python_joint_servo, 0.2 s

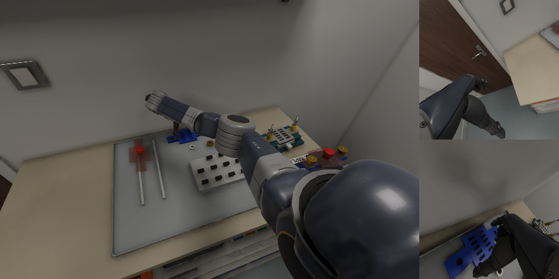R joints 14 75 -75 28 32 -84 93, 687 -320 44, 0 -1 -100, 25 -97 1, 72, tips 15 -12 123, 15 106 124, 6 44 74, -10 41 66, -21 39 60. L joints 94 89 -43 98 93 -99 4, 368 452 346, 0 0 -100, -100 0 0, 96, tips 15 12 123, 21 -106 124, 4 -106 125, -13 -107 122, -28 -104 102. Torso joints 601. Base. Head -34 44. Camera 102 -45 606, 59 -41 -70, -57 -83 0
right.servo_j([0.245, 1.310, -1.310, 0.487, 0.566, -1.469, 1.623])
right.gripper.move(0.072)
right.move_thumb(0.015, -0.012, 0.123)
right.move_index(0.015, 0.106, 0.124)
right.move_middle(0.006, 0.044, 0.074)
right.move_ring(-0.010, 0.041, 0.066)
right.move_little(-0.021, 0.039, 0.060)
left.servo_j([1.640, 1.546, -0.757, 1.709, 1.617, -1.735, 0.075])
left.gripper.move(0.096)
left.move_thumb(0.015, 0.012, 0.123)
left.move_index(0.021, -0.106, 0.124)
left.move_middle(0.004, -0.106, 0.125)
left.move_ring(-0.013, -0.107, 0.122)
left.move_little(-0.028, -0.104, 0.102)
torso.move(0.601)
base.move(0.000, 0.000, 0.000)
head.move(-0.601, 0.768)

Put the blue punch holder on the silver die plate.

right.servo_j([0.219, 1.292, -1.307, 0.430, 0.559, -1.425, 1.623])
right.move_thumb(0.016, -0.013, 0.124)
right.move_index(0.016, 0.106, 0.124)
right.move_little(-0.021, 0.039, 0.059)
